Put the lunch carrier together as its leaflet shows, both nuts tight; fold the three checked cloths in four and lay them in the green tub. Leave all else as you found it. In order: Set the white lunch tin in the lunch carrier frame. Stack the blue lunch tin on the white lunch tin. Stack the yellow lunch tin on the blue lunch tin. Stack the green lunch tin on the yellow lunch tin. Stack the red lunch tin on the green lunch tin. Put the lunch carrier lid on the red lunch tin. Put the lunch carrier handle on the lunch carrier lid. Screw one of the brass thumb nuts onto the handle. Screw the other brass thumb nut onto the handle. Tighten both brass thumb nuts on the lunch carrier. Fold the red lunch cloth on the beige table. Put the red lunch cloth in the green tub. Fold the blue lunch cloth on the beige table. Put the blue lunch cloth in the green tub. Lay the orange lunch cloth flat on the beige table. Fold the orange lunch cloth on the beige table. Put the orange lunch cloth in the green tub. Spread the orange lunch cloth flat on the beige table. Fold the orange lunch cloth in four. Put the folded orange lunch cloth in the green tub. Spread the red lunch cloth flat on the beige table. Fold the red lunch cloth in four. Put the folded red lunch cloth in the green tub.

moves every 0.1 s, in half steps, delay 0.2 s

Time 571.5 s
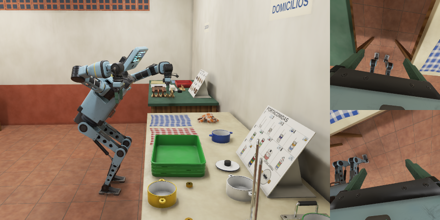C514 R419586671500600499495499400110e347545696 L499602828500600500496500400110e466558896

hold
E490498
E467493
E434487
E402481
E379476
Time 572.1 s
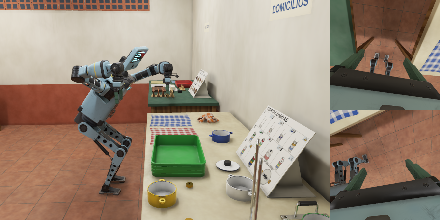C514 R419586671500600499495499400110e347545696 L499602828500600500496500400110e466558896

E373475
E383477
E409482
E444489
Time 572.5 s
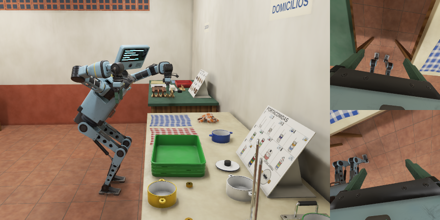C514 R419586671500600499495499400110e347545696 L499602828500600500496500400110e466558896

hold
hold
hold
hold
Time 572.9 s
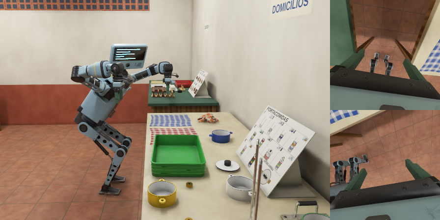C514 R419586671500600499495499400110e347545696 L499602828500600500496500400110e466558896

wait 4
B500499500
B500497500
B500496500
B500495500
B501494501
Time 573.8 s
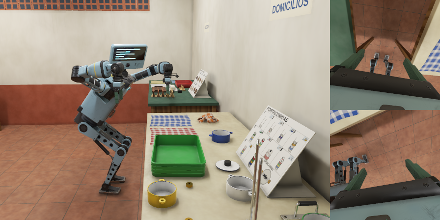C514 R419586671500600499495499400110e347545695 L499602827500600500496500400110e466558895

B501493501
B500492500
B500491500
B501490501
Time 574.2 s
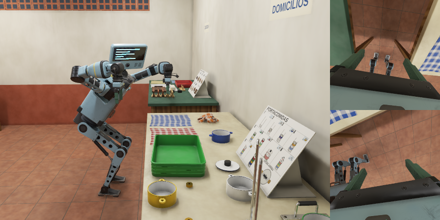C514 R419586668500600499496499400110e348545692 L500602825499600500496500400110e466558892

B501489501
B501488500
B500487500
B500486501
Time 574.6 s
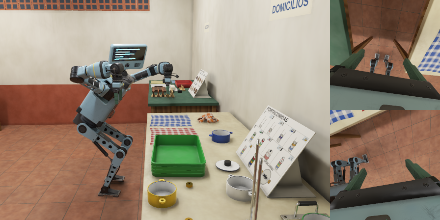C514 R420586663500600499496499400110e348545687 L500602820499600500496500400110e466558888

B501485501
B501483501
B501482501
B501482501
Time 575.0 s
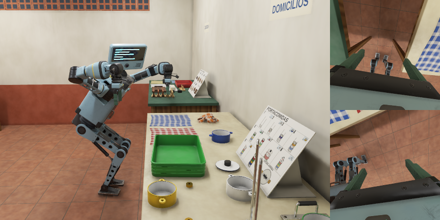C514 R420586657500600499496499400110e348545680 L500602814500600500496500400110e466558881

B501481501
B501480501
B501479501
B501478501
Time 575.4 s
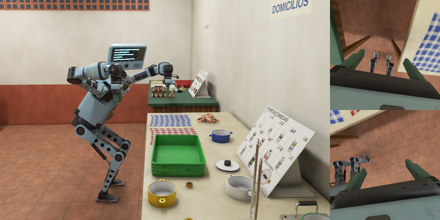C514 R420586649500600499496499400110e349545672 L500602807500600500496500400110e466558873

B501477501
B502476501
B502475501
B501474502
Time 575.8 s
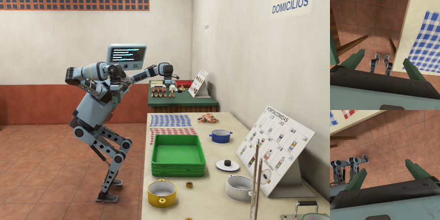C514 R421586639500600499497499400110e349545662 L500602797500600500497500400110e466558864

B501474502
B501473501
B502472501
B502471502
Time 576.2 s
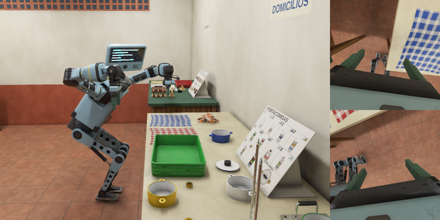C514 R422586628500600499497499400110e350545650 L500602786500600500497500400110e466558853

B502471502
B501470501
B501469501
B502468502
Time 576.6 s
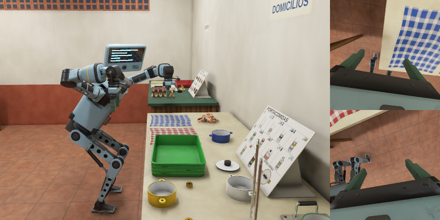C514 R423586616500600499497499400110e351545637 L501602774500600500498500400110e466558840

B502468502
B502467502
B502466501
B502466501
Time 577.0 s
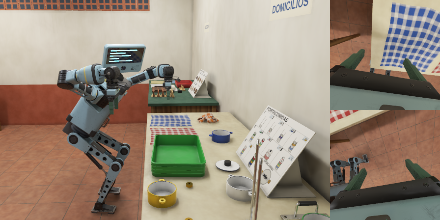C514 R424586604500600499498499400110e352545627 L501602762500600500498500400110e466558830

B502465502
B502464502
B502464502
B502464502
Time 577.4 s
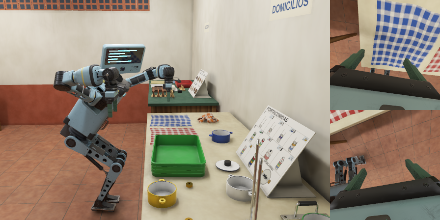C514 R426586587500600499499499400110e354545607 L502602746500600500499500400110e466558812

B502463502
B502462502
B502462502
B502462502
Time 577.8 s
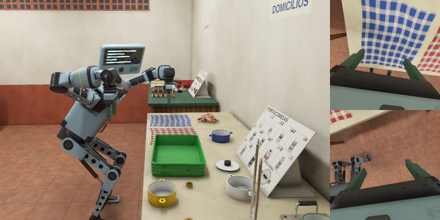C514 R427586571500600499499499400110e355545591 L502602731500600500499500400110e467558796

B502461502
B502461502
B502460502
B502460502
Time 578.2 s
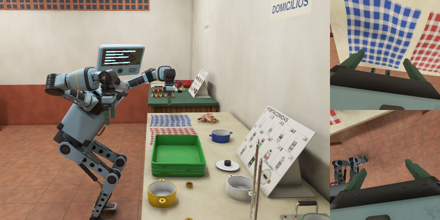C514 R429586555500600499500499400110e357545574 L503602715500600500500500400110e467558780

B502460502
B502460502
B503459502
B503459502
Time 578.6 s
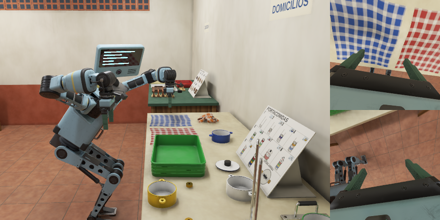C514 R431586540500600499500499400110e358545561 L504602700500600500500500400110e467558767

B502459502
B502459502
B502459502
B502459502
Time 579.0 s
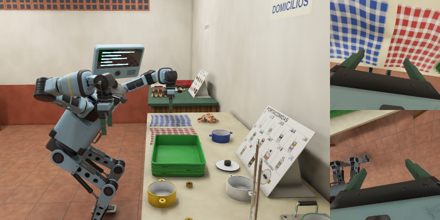C514 R433586520500600499501499400110e361545538 L505602681499600500501500400110e468558745

B502459502
B503458502
B503458503
B502459503
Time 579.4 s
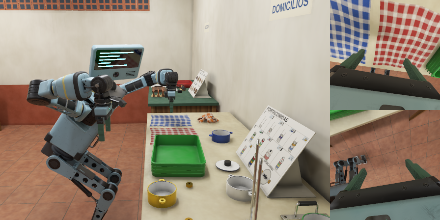C514 R435586502500600499502499400110e363545520 L506602664500600500502500400110e469558727

B502459502
B502459502
B502458502
B502458502
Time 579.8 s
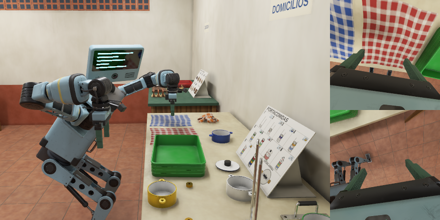C514 R438586485500600499502499400110e365545502 L508602647500600500502500400110e470558710

B503459502
B503460502
B502460502
B502460502
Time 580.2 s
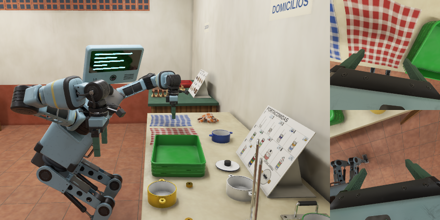C514 R440586467500600499503499400110e368545484 L509602629500600500503500400110e471558693

B502460502
B502460502
B502460502
B502461502
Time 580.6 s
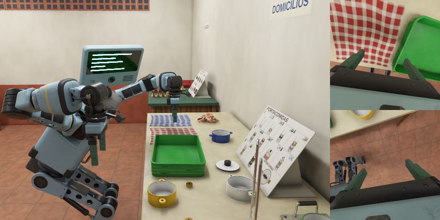C514 R443586450500600499504499400110e370545466 L511602612500600500504500400110e472558676

B502461502
B502462502
B502462502
B502463502
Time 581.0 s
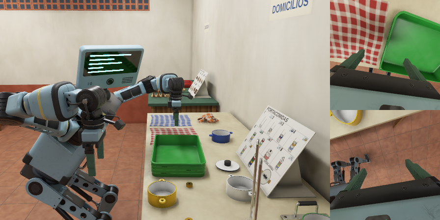C514 R445586435500600499504499400110e372545453 L512602598500600500504500400110e473558663

B502463502
B502463502
B502464502
B502465502
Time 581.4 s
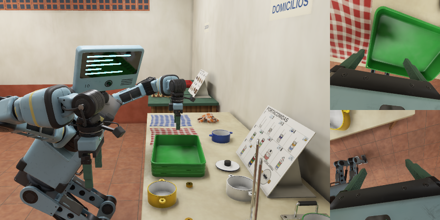C514 R448586417500600499505499400110e375545433 L514602581500600500505500400110e474558644

B502466502
B502466502
B502466501
B502467501
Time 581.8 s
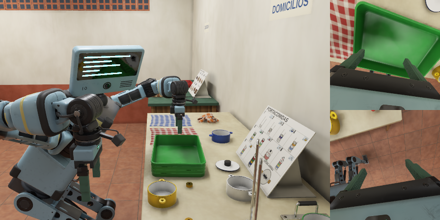C514 R451586402500600499505499400110e377545418 L515602566500600500506500400110e475558629

B502468502
B502469502
B502469502
B501470501
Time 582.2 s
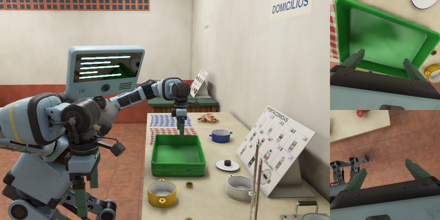C514 R453586388500600499506499400110e380545403 L517602552500600500506500400110e477558615

B501470501
B502472501
B502473502
B501473502
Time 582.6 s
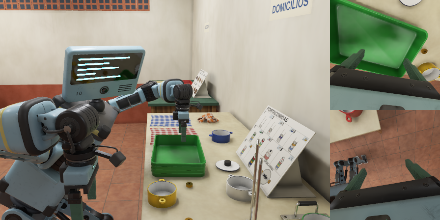C514 R455586375500600499506499400110e382545391 L518602540500600500506500400110e478558603

B501473501
B501475501
B502476501
B502476501
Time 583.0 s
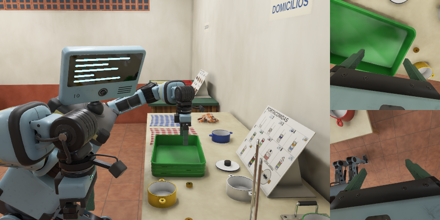C514 R457586364500600499507499400110e384545379 L520602529500600500507500400110e479558592

B501477501
B501478502
B501479501
B501481501
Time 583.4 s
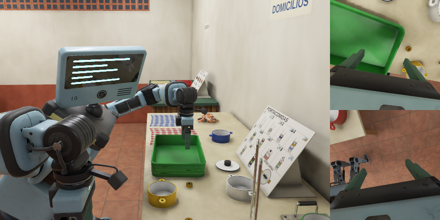C514 R459586354500600499507499400110e386545369 L521602519499600500507500400110e480558582

B501482501
B501482501
B501483501
B501484501
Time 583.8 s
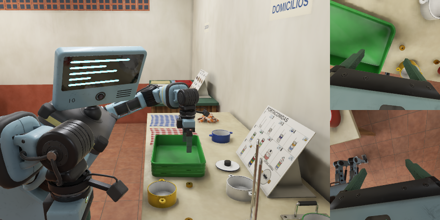C514 R461586347500600499507499400110e387545363 L522602512499600500508500400110e481558576

B501485501
B501486501
B500487500
B500488500
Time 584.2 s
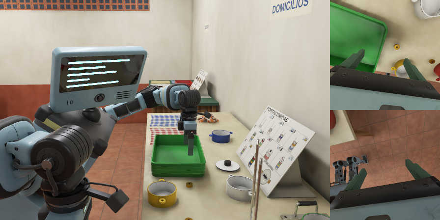C514 R462586340500600499508499400110e388545356 L523602505499600500508500400110e481558569

B501489501
B501490501
B500491500
B500493500
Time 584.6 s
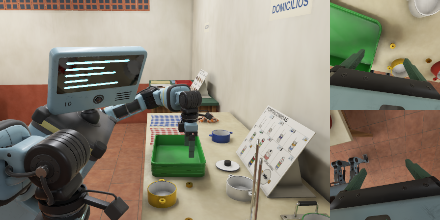C514 R463586334500600499508499400110e389545349 L523602500500600500508500400110e482558563

B500494500
B501494500
B501495501
B500497501
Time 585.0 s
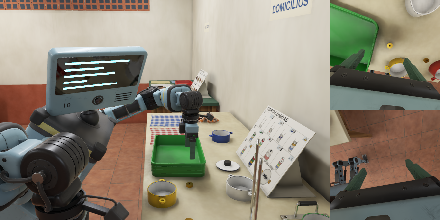C514 R463586331500600499508499400110e389545346 L524602497500600500508500400110e482558560

B500498500
hold
hold
hold
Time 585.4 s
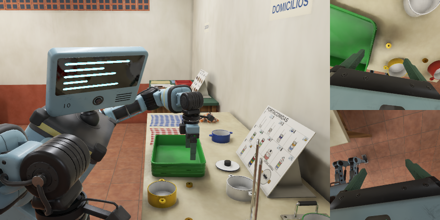C514 R464586330500600499508499400110e390545345 L524602496500600500508500400110e482558559

hold
E502500
E517500
E545501
E579503
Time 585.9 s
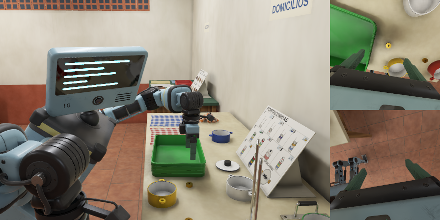C514 R464586330500600499508499400110e390545345 L524602496500600500508500400110e483558559

E610504
E629505
E635505
E626505
